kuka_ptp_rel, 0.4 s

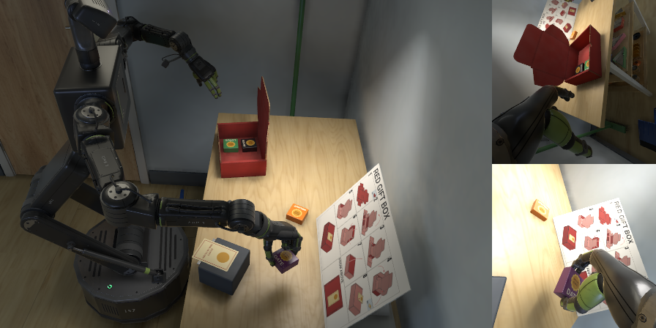R joints 78 73 -80 67 98 -46 -46, 561 -563 904, 18 -28 -94, 88 47 3, 53, tips 15 8 124, 24 76 126, 6 76 125, -10 42 56, -22 42 51. L joints 11 80 -11 134 73 -55 -14, 394 274 918, 29 16 -94, -57 82 -3, 96, tips 15 12 123, 24 -106 124, 7 -106 125, -10 -40 66, -21 -39 60. Torso joints 365. Base. Camera 360 -1264 1888, 9 74 -67, 99 -11 2

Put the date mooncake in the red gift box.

R: PTP_REL {A1 0.04, A2 1.08, A3 -0.04, A4 3.58, A5 -1.78, A6 0.15, A7 2.12}
R: GRIP(37.9)
L: PTP_REL {A1 -0.18, A2 0.15, A3 0.09, A4 0.01, A5 0.04, A6 0.18, A7 0.01}
